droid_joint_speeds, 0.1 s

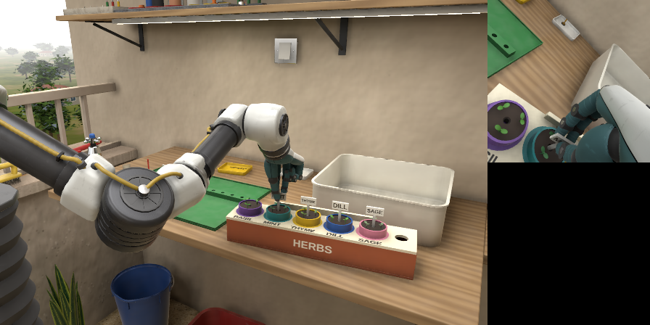R joints 17 54 91 54 -68 -2, 505 -518 124, 3 -2 -100, 100 4 3, 1, tips 15 38 124, 24 54 125, 6 54 125, -10 41 59, -21 40 53. Torso joints 402. Base. Camera -286 -814 479, 85 42 -31, 44 -90 -1

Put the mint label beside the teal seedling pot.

[0.00, 0.00, 0.00, 0.00, 0.00, 0.00, 1.00, -0.002, -0.017, 0.012, 0.005, 0.016, 0.009, 0.002, 0.010, 0.010, 0.000, 0.005, -0.010, 0.000, 0.000, 0.000, 0.000, 0.000, 0.000, 0.00]
